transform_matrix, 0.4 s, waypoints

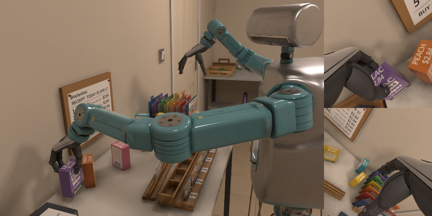R 458 -301 1175, 0 0 -100, 100 0 0, 96, tips 15 -12 123, 21 106 124, 4 106 125. L 698 336 964, 0 0 -100, -99 -15 0, 31, tips 15 -22 124, 21 -68 125, 4 -69 125. Base. Camera 137 938 1406, 35 -89 -30, -93 -35 -3
right matrix: 0.000 1.000 0.000 0.458 1.000 0.000 0.000 -0.301 0.000 0.000 -1.000 1.175; gripper: 0.096; thumb: 0.015 -0.012 0.123; index: 0.021 0.106 0.124; middle: 0.004 0.106 0.125
left matrix: 0.149 -0.989 0.000 0.698 -0.989 -0.149 -0.003 0.336 0.003 0.001 -1.000 0.964; gripper: 0.031; thumb: 0.015 -0.022 0.124; index: 0.021 -0.068 0.125; middle: 0.004 -0.069 0.125
base: 0.000 0.000 0.000

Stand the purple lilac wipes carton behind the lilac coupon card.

left matrix: 0.141 -0.990 0.001 0.679 -0.990 -0.141 -0.004 0.308 0.004 0.000 -1.000 1.046; gripper: 0.016; thumb: 0.016 -0.032 0.122; index: 0.021 -0.062 0.124; middle: 0.004 -0.066 0.124
